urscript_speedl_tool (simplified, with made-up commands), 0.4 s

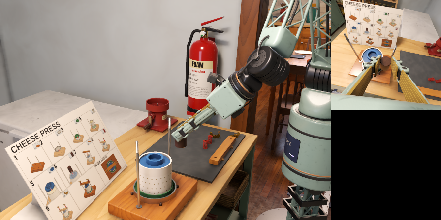R 59 458 951, -64 71 30, 41 -2 91, 38. Base. Camera 1582, 0 38 93, 100 -1 0

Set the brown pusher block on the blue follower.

speedl(in_tool([0.067, -0.132, 0.099, 0.04, 0.00, -0.04]), a=5)
rq_move(214)
set_base([0.000, 0.000, 0.000])
